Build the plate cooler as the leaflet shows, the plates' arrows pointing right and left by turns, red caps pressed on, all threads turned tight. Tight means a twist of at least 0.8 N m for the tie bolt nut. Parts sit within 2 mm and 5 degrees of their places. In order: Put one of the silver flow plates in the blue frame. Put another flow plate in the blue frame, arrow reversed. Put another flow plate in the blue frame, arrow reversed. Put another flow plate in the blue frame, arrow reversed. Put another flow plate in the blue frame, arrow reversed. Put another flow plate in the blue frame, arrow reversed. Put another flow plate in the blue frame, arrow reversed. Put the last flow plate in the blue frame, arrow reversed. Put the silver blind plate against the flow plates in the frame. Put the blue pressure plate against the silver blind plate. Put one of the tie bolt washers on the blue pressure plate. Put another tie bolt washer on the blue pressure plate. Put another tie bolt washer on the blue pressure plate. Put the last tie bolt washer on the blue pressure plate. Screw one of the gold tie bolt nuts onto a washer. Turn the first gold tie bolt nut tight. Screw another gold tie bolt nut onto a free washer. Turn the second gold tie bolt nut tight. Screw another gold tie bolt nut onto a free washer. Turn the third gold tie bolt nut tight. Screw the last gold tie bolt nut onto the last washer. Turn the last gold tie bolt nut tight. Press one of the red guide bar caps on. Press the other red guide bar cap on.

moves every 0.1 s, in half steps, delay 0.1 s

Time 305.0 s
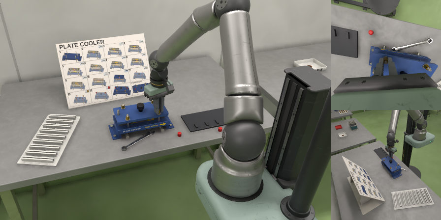C535 R492687520500600500413500451012e544566481

R500500500500614500500
R500500500500616500500
R500500500500616500500
R500500500500616500500
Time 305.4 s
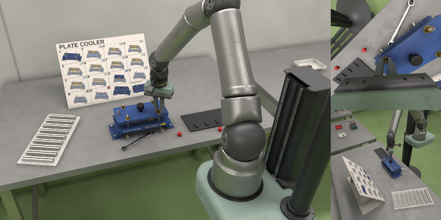C535 R492687520500600500407500537012e536563476

R500500500500616500500
R500500500500616500500
R500500500500616500500
R500500500500616500500
